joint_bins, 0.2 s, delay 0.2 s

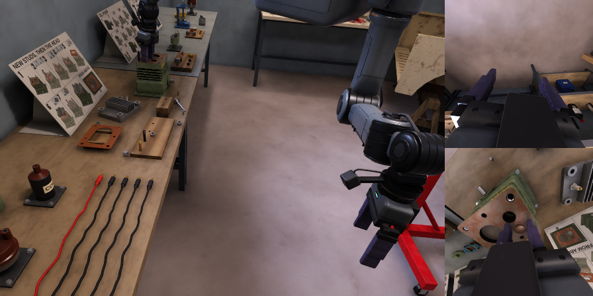R joints 32 109 -106 94 -15 8 -27, 63 -714 174, 3 -9 -100, 95 31 0, 33. L joints -3 -2 31 113 19 -105 70, 361 441 193, 13 -4 -99, 87 48 9, 94. Torso joints 627. Base. Camera 880 488 673, -63 -54 -57, -69 72 8

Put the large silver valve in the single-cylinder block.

130 140 130 154 125 102 128 91 128 128 128 127 128 129 128 255 129 128 128 128
